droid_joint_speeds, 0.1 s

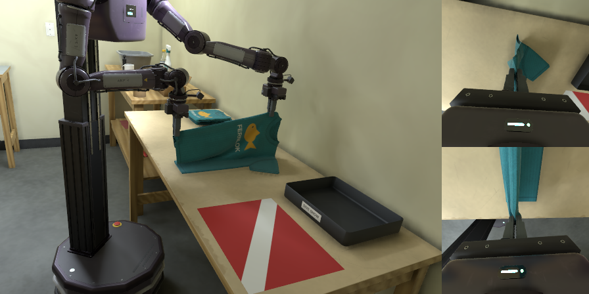R joints -5 11 -45 106 38 -97 -35, 337 -55 941, 0 -1 -100, 67 -74 0, 4. L joints 52 -6 1 33 39 -84 7, 664 211 1002, 0 -1 -100, 67 -74 1, 5. Torso joints 933. Base. Camera 755 -1163 1346, -20 91 -36, 97 24 9

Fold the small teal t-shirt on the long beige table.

[-0.02, -0.03, -0.04, -0.07, 0.00, 0.08, 0.03, 1.00, -0.08, 0.02, 0.05, 0.05, -0.01, 0.05, -0.04, 0.94, 0.000, 0.000, 0.000, 0.00]
